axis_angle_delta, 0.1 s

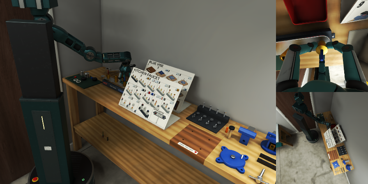R 258 -513 97, 0 0 -100, -99 -13 0, 31, tips 0 -23 151, 20 11 151, -22 13 151. Base. Camera -1285 -526 791, 89 -6 -45, -4 -100 5

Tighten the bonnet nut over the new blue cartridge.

position: 0.0 0.1 0.1; rotation: 0.00 0.00 -1.00 26.0; gripper: 1.6; thumb: 0.0 0.6 -0.3; index: -0.9 -0.5 -0.3; middle: 1.1 -0.7 -0.5
base: 0.0 0.0 0.0
